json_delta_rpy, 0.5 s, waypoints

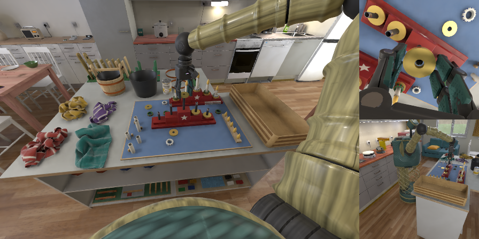R 688 -259 226, 0 0 -100, -2 100 0, 53. Base. Head -20 43. Camera 128 -29 592, 69 -25 -68, -34 -94 0

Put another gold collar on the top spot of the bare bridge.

{"arm": {"position": {"x": 0.0, "y": 0.0, "z": -50.0}, "rotation": {"roll": 0.4, "pitch": -0.2, "yaw": 0.5}, "grip": 0.45}, "base": {"forward": 0.2, "left": 0.0, "turn_left": 0.0}}
